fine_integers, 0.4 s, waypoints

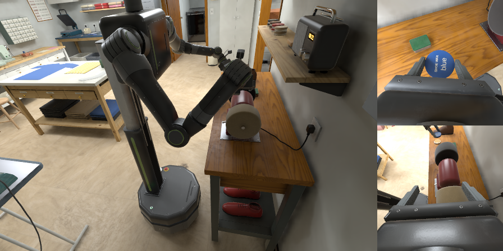R 479 -96 1213, 0 79 -61, 100 0 0, 110. L 470 539 1018, 61 -35 -71, -49 -87 1, 74. Camera 459 -817 1553, -22 78 -59, 97 20 -9
47862,-9570,121297,-16778,-16751,-8214,11000,47004,53892,101839,26484,-6964,10772,7449

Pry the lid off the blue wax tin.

47895,-9553,121282,-16780,-16749,-8210,11000,48111,51007,92027,27131,-5540,10976,6490
